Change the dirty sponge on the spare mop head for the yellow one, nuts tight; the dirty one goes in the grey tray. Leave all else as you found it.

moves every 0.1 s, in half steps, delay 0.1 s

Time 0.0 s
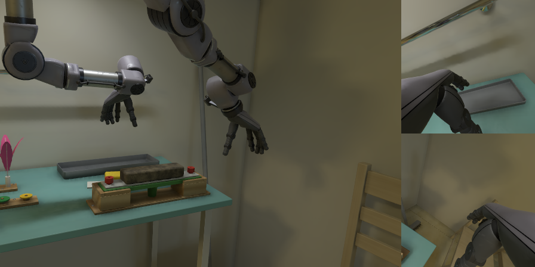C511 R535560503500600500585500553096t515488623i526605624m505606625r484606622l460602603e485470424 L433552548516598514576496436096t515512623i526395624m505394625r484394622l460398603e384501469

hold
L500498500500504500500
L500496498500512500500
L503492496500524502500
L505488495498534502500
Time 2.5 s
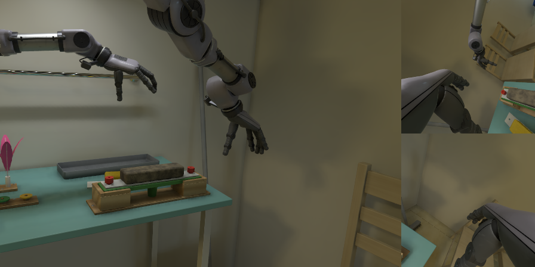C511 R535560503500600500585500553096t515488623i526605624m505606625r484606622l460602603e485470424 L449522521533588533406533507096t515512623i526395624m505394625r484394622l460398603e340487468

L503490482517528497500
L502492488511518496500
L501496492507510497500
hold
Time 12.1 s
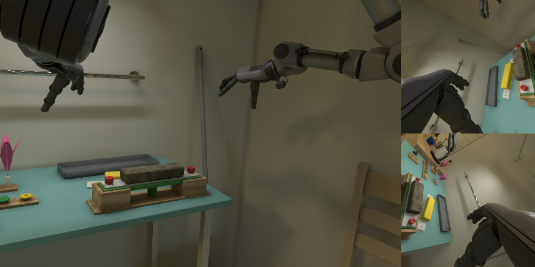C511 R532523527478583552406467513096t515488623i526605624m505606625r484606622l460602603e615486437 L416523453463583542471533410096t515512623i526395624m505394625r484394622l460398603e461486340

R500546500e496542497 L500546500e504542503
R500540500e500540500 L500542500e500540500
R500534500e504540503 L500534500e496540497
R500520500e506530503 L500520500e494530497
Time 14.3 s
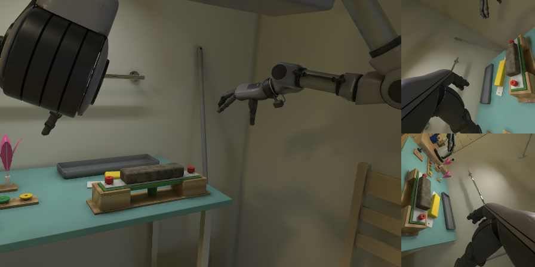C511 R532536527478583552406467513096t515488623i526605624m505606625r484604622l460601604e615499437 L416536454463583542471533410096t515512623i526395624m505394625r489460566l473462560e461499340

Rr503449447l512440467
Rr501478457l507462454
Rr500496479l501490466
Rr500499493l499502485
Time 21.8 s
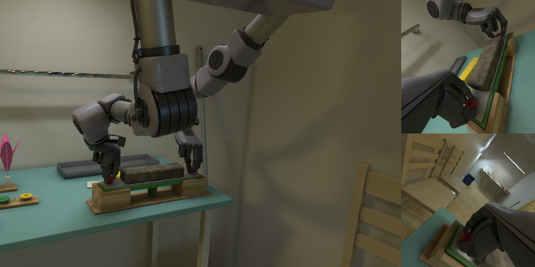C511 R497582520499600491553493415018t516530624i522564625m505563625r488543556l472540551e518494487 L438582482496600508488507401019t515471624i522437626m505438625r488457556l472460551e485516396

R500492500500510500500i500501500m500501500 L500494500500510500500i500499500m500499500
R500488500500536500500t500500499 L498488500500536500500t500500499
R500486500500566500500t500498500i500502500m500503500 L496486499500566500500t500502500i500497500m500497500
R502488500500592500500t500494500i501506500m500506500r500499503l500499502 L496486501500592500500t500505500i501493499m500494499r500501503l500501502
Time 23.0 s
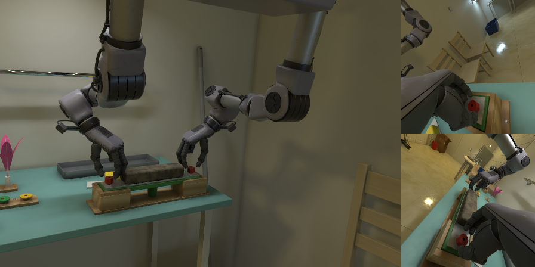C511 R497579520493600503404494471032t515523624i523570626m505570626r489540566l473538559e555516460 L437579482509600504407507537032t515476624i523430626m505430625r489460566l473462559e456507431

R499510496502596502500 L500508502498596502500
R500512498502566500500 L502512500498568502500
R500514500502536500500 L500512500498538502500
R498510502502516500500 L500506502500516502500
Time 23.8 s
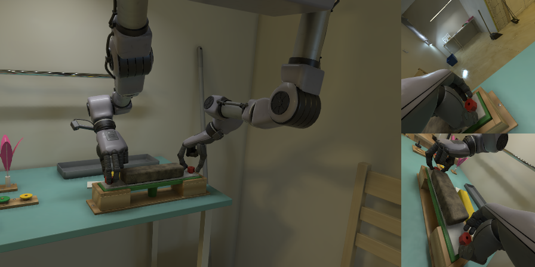C511 R497582519495600507406493534032t515523624i523570626m505570625r489540566l473538559e554516439 L437582482508600497447507584032t515476624i523430626m505430625r489460566l473462559e457494449

Rt500505500i499494500m500495500 Lt500495500i499506500m500505500
R500500500500498498500t500508500m500495500 L502502500500498500500t500492500m500508500
Rt500509501i499494500m500495500 Lt500491500i499506500m500505500
Rt500499500i500495500m500495500 Lt500497500i499506500m500505500
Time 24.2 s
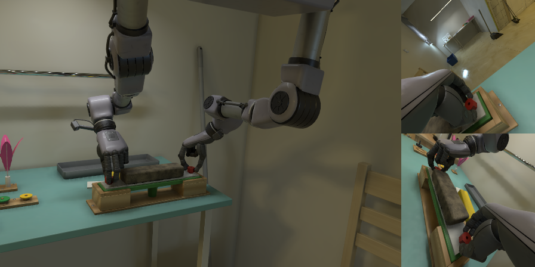C511 R497582519496600507406493533022t515528624i522565626m505565625r489540566l473538559e554516439 L437582482508600497446507584021t515471624i522435626m505436625r489460566l473462559e457494449

R500500500500492500500t500501499i500498499m500499499 L500500500500492500500t501493498i500506498m500504498
R500502500500454500500t502520493i499489496m500491496r500500498l500500499 L500500498500454500500t503473489i499516494m500514494r500500498l500500498
R502502502500416500500t505538483i499482492m500485492r500500497l500500497 L498500498500414500500t506456477i498523490m500521489r500500497
R502500502500394500500t506546476i498477490m500479489 L498500498500396500500t507454474i498525489m500522488l500500497
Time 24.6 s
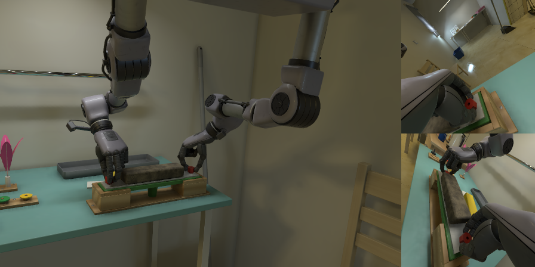C511 R497582519495600506401494511018t515529624i522562625m505563625r489540565l473538559e555517443 L437582482508600499428506569017t514469624i522437625m505438625r489460565l473462558e457496447

R502498502498390500500t507548471i498474488m500477487r500500497 L500500498500392498500t508454473i498526488m500524487r500500497
R499498504498390500500r500500497l500500498 L502500498500392498500t508456475i498526489m500523488r500500497l500500498
R499500504498388502500t509546473l500500498 L502500498502390498500t508459478i498524490m500521489l500500498
R498500502498388500500t508543476i498475489m500479489r500500497l500500498 L504500499502390498500t507462481i498522491m500519491r500500497l500500498
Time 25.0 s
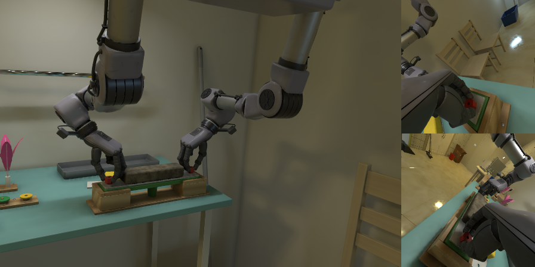C511 R497582520491600501424494435016t514532623i522563625m505563625r489540561l473538556e552515466 L437582482506600505400506497016t513468624i522437625m505438625r489460561l473462556e456509427

R498500502500390498500t507539480i498478491m500481491l500501498 L504502501500390500500t507467485i498520493m500517492l500499498
R496500501500388498500t506536483i498480492m500483492r500501497l500501498 L504502501500388500500t506470487i499518494m500516493r500499497l500499498
R496500499500390498500t505533485i499482493m500484492l500501498 L504500501502390500500t505472488i499517494m500515493l500499498
R496498499500386498500t505530487i499483494m500485493r500501498l500501498 L504502499502386500500t504474490i499516494m500513494r500499498l500499498
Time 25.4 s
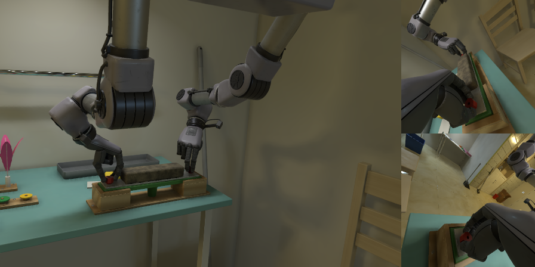C511 R497582520494600494496494400017t515531624i522563625m505563625r488541558l473539553e534506482 L437582482501600508434506425017t515469624i522437626m505438625r488459558l473461553e465516405

R496498497498396498500t504529488i499484494m500486494r500501499 L504502501502396502500t504476491i499515495m500512495r500499499
R496498497498434498500r500501499l500501499 L504500501502436502500r500499499l500499499
R498498500500476498500r500501499 L502500500502478500500t504473490r500498499
R498500500502494498500t504530487m500486493r500501499 Lt504472489i499515494m500513494
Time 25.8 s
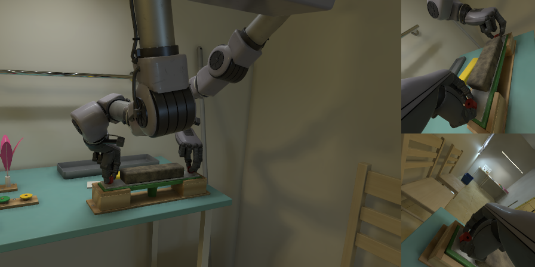C511 R497582520499600491552493415017t515531624i522563625m505563625r488542556l472540551e518495488 L438582482496600508487507401017t515470624i522437626m505438625r488458556l472460551e484516396

Rt503528489m500487494 Lt504470488i499516494m500514494
Rt502523491i499486495m500489495
Rt502518494i499489497m500491497 Lt503476491i499513496m500511495
Rt501506498i500496499m500497499 Lt501492498i500504499m500504499
R500498500500502500500t500501500i500501500m500501500 Lt500501500i500499500m500499500
R500496500500504500500t500499500 L502496500498502500500
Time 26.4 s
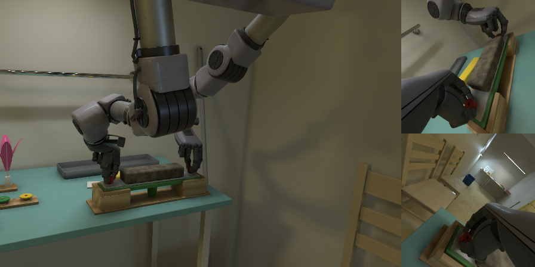C511 R497582520499600492553493416018t515530624i522563626m505563625r488543556l472540551e518494487 L437582482496600508488507401018t515470624i522437626m505438625r488457555l472460551e485516396

R500492500500510500500i500501500 L500494500498510500500i500499500m500499500
R500488500500536500500i500501500m500501500 L500488500500536500500t500500499i500499500m500499500
R500486500500566500500t500498500i500503500m500503500 L498484500500566500500t500502500i500497500m500497500
R502488500500590500500t500494500i501506500m500506500r500499503l500499502 L498486502500590500500t500506500i501494500m500493499r500501503l500501502
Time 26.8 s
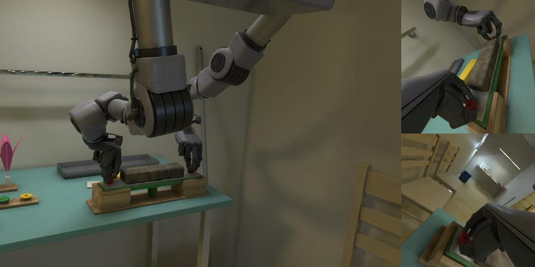C511 R497580520498600492542493409022t515528624i522565626m505564625r488543556l472540551e520497486 L438581482497600507476506403022t515472624i522435626m505436626r488457555l472460551e482516396

R504492501500606502500t500495500i500504500m500504500r500499505l500498505 L496492501500606500500m500495499r500501505l501502505
R504498499500616502500r500499505l501498506 L496496499500616498500t501503500i500497500m500497500r500501505l501502506
R503500496500616502500m500501500r500499506l500499505 L496498499500616498500t501500500r500501505l500501505
R501500496500614502500r500499505l500500503 L498498502498614500500r500501505l500500503
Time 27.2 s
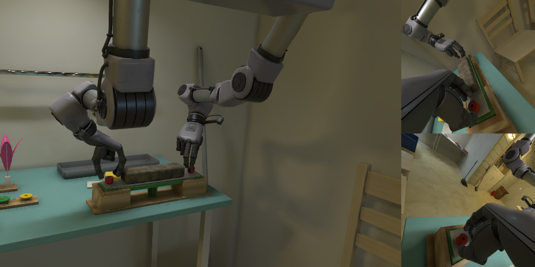C511 R497578520494600496469494405031t515523624i523570626m505569625r488542560l473538556e537509478 L437579482502600508417506445032t515477624i523429626m505431625r488458560l473462556e464516407

R501502496500616502500r500499504l500500502 L500500502498614500500m500498501r500502504l500500502
R501504496500614502500 L500500502498614500500r500501503
R499506496502612502500m500502501 L500502502498612500500
R498508498502608502500m500501500r500500501 L499504504498606500500
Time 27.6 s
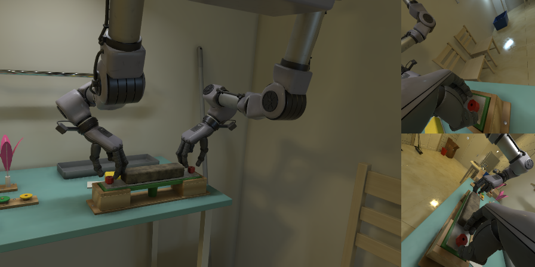C511 R497578520493600502408494462032t515523624i523570626m505570625r489540565l473538559e555517460 L437579482508600504404506527032t515477624i523429626m505430626r489460565l473462559e456507432

R498510498502598502500m500499500 L500508502498598502500
R498514500502568502500m500499500 L500510502498570502500
R500514500502536500500 L502512500498538502500
R500510500502514498500 L500508502500514502500
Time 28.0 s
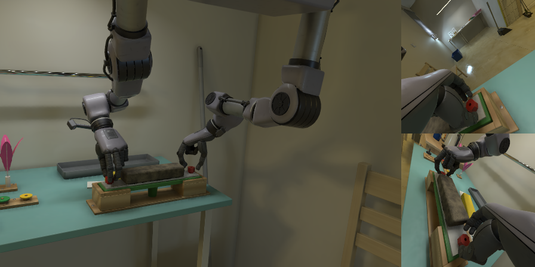C511 R497580519495600506404493528032t515523624i523570626m505570625r489540566l473538559e555516441 L437581482509600498441507581032t515477624i523429626m505430626r489460566l473462559e457496448

hold
hold
hold
Ri500497500m500498500 Lt500499500i500503499m500503499
Rt500504501i499494500m500495500 Lt500495500i499506499m500506499
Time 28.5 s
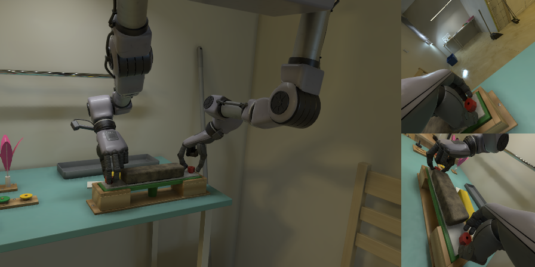C511 R497581519496600507406493533032t515523624i523570626m505570625r489540566l473538559e554516439 L437582483508600497446507584032t515477624i523429626m505430626r489460566l473462559e457494450

Rt500507501i499494500m500495500 Lt500492500
Rt500510500i499493499m500494499 Lt500491500i500504500m500504500
Rt500505500m500494500 Lt500497500i500503500m500504500
R500500502500492502500t501508498i500495499m500497499 L500498500500492500500t500494498m500503499
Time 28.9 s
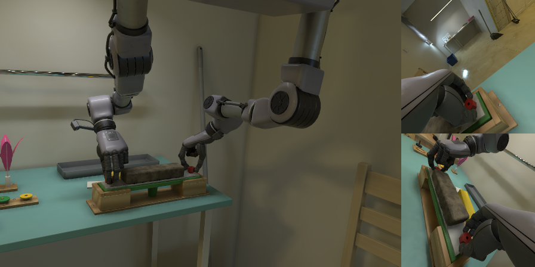C511 R497581519496600507406493533022t515528625i522564626m505565625r489540566l473538559e554516439 L437582482508600497446507584022t515471624i522435625m505435625r489460566l473462559e457494450

R500502502500454500500t502523492i499488496m500490496r500500497l500500498 L500500500500454500500t502479492i499510497m500510495r500500498l500500498
R502502502500416500500t504537483i498481493m500484492 L500502500500416500500t504465484i499517494m500517492r500500497
R500500502500396500500t504539481i498479491m500483491r500500497l500500497 L500500498500396498500t505462481i499518492m500518491l500500497
R500500502500390500500t505540480i498477491m500481490r500500497 L502500498502392498500t505463482i498520492m500520491r500500497
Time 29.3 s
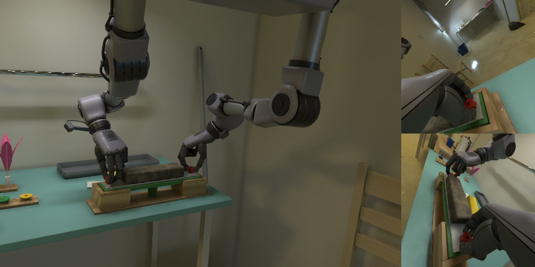C511 R497582519494600506400494501017t515530624i522563625m505562625r489540564l473538558e557517448 L437582482508600499422507562018t515469623i522436625m505436625r489459564l473462558e455499444

R500500502498388500500r500500497l500500498 L502500498502392498500r500500497l500500498
R500500502498388500500t505538481i498479491m500482491r500500497l500500498 L502500498500392498500t506463482l500500498
R498500502498390500500t504535483i498479492m500484492r500500497l500500498 L502500498500392498500m500519491r500500497l500500498
R498500500498390498500t502532486i498481493m500486493l500501498 L504500501500390500500
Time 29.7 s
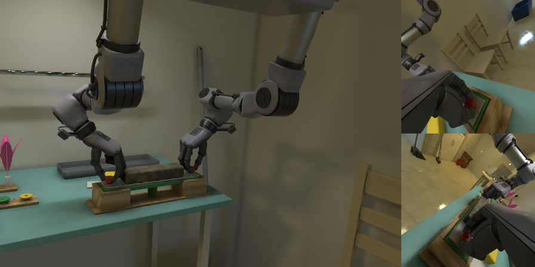C511 R497582520491600500431494428016t516531624i522563626m505562625r489540560l473538555e548514471 L437582482506600506401507486017t513468623i522437624m505437625r489459561l473462555e457511421

R498500500498388498500t502529488i499482494m500487494r500501497l500501498 L504500501500390502500t509463481r500499497l500499498
R496500499500388498500t501528489i499483494l500501498 L504500501500390502500
R496500499500388498500t501527489i499484494m500488494l500501498 L502500502502388502500
R496500499500394498500t501526490m500488495r500501499 L502500502502396502500m500519490r500499498l500499498
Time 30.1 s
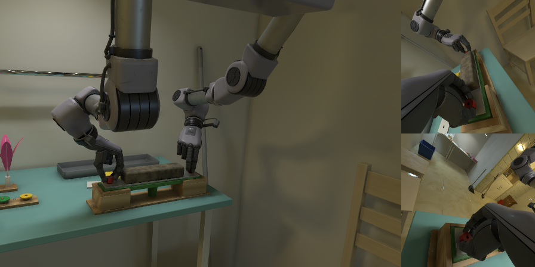C511 R497582520494600493505494400017t516531624i522563626m505562625r488541557l473539552e528502485 L438582482500600508442506419017t514469624i522437624m505437625r488459557l473461553e470517400

R498498498500434498500t501525491i499485495l500501499 L502500502502436502500
R498498498500476498500t501528489i499484494r500501499 L500500500
hold
hold
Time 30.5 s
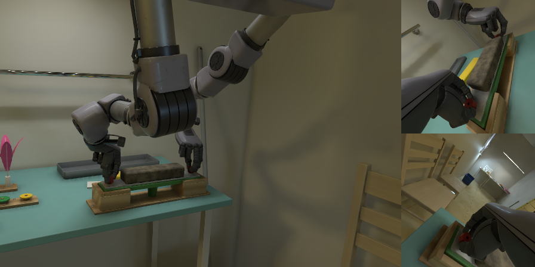C511 R497582520499600491553493415017t515530624i522562626m505562625r488542556l472540551e518495487 L438582482496600508488507401017t515468624i522437625m505437625r488458556l472460551e485516396

Rt501521493i499488496m500491496r500501500 L500500502500500500500
hold
Rt501513497i499492498m500494498 Lt504476491i499512496m500512495
Rt500503500i500499500m500499500r500499500 Lt501496499i500502499m500502499
R498498500t500500499i500501500m500501500 L500498502500502500500t500501500i500499500m500499500
R500496500500502500500 L500494500500504500500
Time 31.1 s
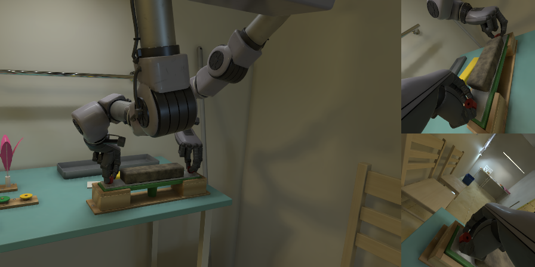C511 R497581520499600492553493415020t515529625i522563626m505563626r488543556l472540551e518495487 L438582482496600508488507401019t514470624i522436625m505436625r488458556l472460551e485516396

R500492500500516500500t500500499i500500499m500501499 L500492500500516500500i500499500m500499500
R500486500500546500500i500501500 L500488500500544500500t500499500i500499500
R502486500500576500500t500497500i500503500m500504500 L498484502500574500500t500502499i500496500m500496499
R502490500500598502500t500494500i501506499m500506500r500499504l500499503 L496488501500598500500t500506500i501494501m500494500r500501504l500501503
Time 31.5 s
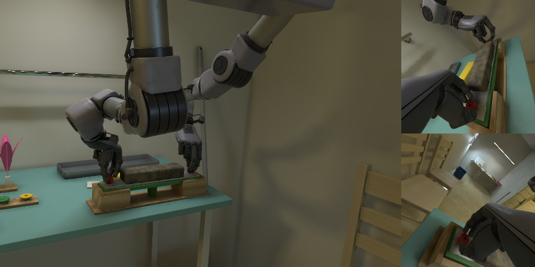C511 R497579520497600492532494405023t515527624i522565626m505564625r488542556l472540551e521498485 L438580482497600508466507406023t514472624i522435625m505435625r488458556l472460551e481517397

R504494501500610502500t500496500i500505499r500498506l500499504 L496494499500612500500m500496500r500502506l501502505
R504498499500616502500i500503500r500498508l500499504 L496496499498616498500t501503500i500498500r500502508l500502507
R503500496498616502500l500499505 L498498500498614498500i500501500
R501500496498614502500r500500504 L498500500498614500500i500501500r500500504l500500503
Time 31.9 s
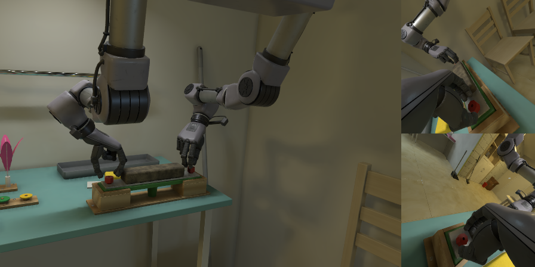C511 R497578520493600498453495412032t515523624i523571625m505569625r489540563l473539555e539510477 L437578482504600508409506460032t515477624i523429625m505431625r489460563l473463557e462515409

R501502496500618502500m500501501l500499503 L500502500498616500500t500500501m500498501l500500502
R501504496502614502500l500499502 L500500502498614500500
R499506496502612502500r500500501 L500502502498610500500r500500501
R498508498502608502500 L500506502498608500500
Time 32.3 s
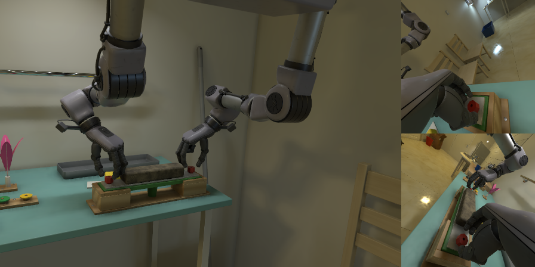C511 R497578520493600504403494477033t515523624i523571625m505570626r489540565l473537559e555517458 L437579482509600503410507542032t515477625i523430625m505430625r489460565l473463559e456506433

R498510498502590502500 L502510500498590502500
R498514498502556502500 L502510502498558502500
R500514500502528500500 L500510500498530502500
R500508502502512500500 L500506500
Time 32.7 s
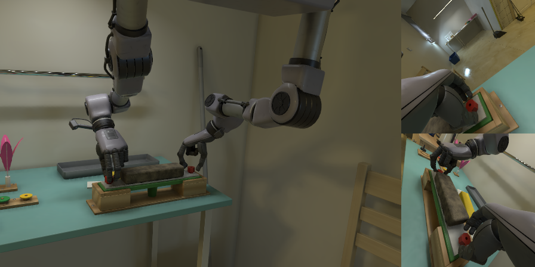C511 R497581519495600507405493531033t515523624i523571625m505570626r489540566l473537559e555516440 L437581482509600497445507583032t515477625i523430625m505429626r489460566l473463559e457495449

hold
hold
hold
R500500500500498498500t500502501i500497500m500497500 Lt500496500i500503500m500503500
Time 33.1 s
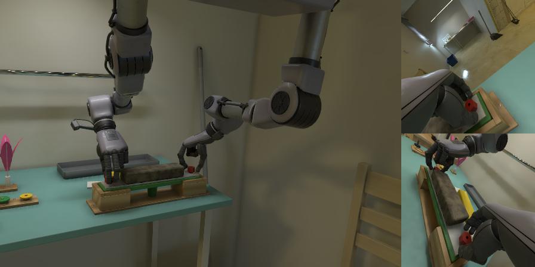C511 R497581519495600508406492534033t515523624i523571625m505570626r489540566l473537559e554516438 L437582482508600497447507584032t515477625i523430625m505429626r489460566l473463559e457494450

Rt500505501i499493500m500493500 Lt500494500i499505500m500507500
Rt500508500m500494500 Lt500494500i499505500m500506500
R500500500500498500500i499494500m500494500 Lt500494500i499506500m500506500
Rt500505500i500495500m500495500 L500500500502498500500t500500499i499506500m500505500
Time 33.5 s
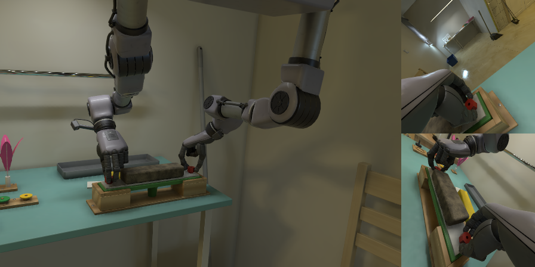C511 R497581519495600508406493533022t515528625i522565626m505564626r489540566l473537559e554516439 L437582482508600497447507584022t515472625i522435626m505436626r489460566l473463559e457494450

R500500500500492500500t501515496i499492498m500493497r500500499l500500499 L500500500502490500500t500491497i500504498m500504498
R500500500498456500500t503530488i499485494m500487493r500500497l500500498 L500502500500456500500t502475491i499511496m500510495r500500497l500500498
R502500502498416500500t505538482i499481492m500483491l500500497 L500502500500416500500t505461482i499516493m500515491
R501500504500396500500t505534484i499483493m500484492r500500497 L500500500500396500500t506460481i498519493m500518491r500500497l500500497
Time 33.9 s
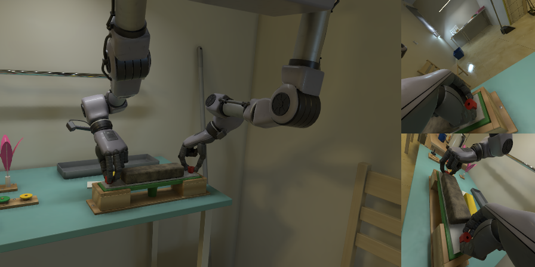C511 R497582519494600506401494511017t514530624i522563625m505562625r489540564l473537558e555517443 L437582483508600499429506570018t514470624i522437625m505438625r489460564l473463558e456496447

R500498502500390500500t505537482i498480492m500481491r500500497l500500498 L501500496500392498500i498520492m500519491r500500497
R500498502498390500500t505536483l500500498 L500500498502392498500l500500498
R500500502498390500500t505535484i498481493m500482492r500500497l500500498 L502500498502392498500r500500497l500500498
R500500502498388500500t505534485m500483492l500500498 L502500498502390498500r500499497l500500498
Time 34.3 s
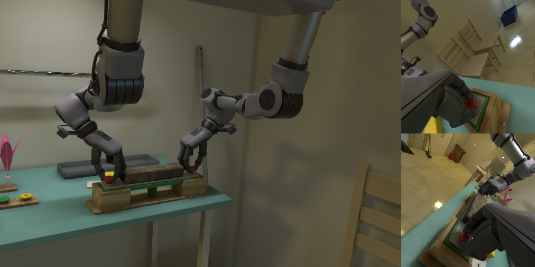C511 R497582520492600501424494435016t515531624i522563625m505562625r489540561l473537555e552515465 L437582482506600505400506497016t514469624i522437625m505438625r489460561l473463556e456509427

R498500500498388498500t503531487i499482494m500485493r500501497l500501498 L502502498500390500500t506464483i498519493m500518491l500500498
R498500500498388498500t503529488i499484494m500486493l500501498 L504502499500390500500t506466484i499518493m500517491r500499497l500499498
R498500500498386498500t503527490i499485495m500487494r500501498l500501498 L504500501502388500500t506467486m500516492l500499498
R498500500500388498500t503525491i499486495m500488494r500501498 L504502501502388500500t505468486i499517494r500499498
